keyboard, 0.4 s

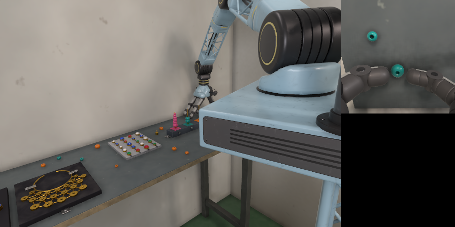R 176 445 1324, 0 100 0, -84 0 -54, 22, tips 0 -24 158, 30 125 157, 0 21 160, -30 125 157. Base. Camera 457, -2 31 95, 100 7 0

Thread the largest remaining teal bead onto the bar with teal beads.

> f2 s1 x11 thumb 0 3 0 middle 0 -6 0
